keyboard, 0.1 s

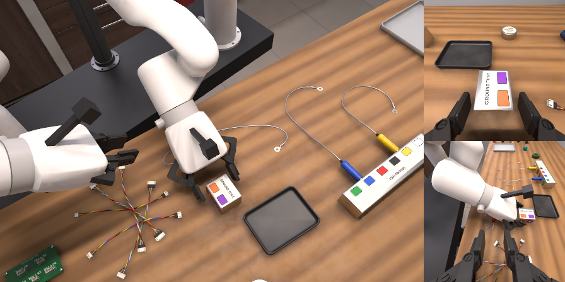R -184 487 281, 64 60 48, 60 0 -80, 32. L -18 632 278, 44 57 -70, -85 0 -53, 76. Camera 659, -4 85 52, 100 4 0

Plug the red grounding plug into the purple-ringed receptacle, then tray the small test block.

L> x40
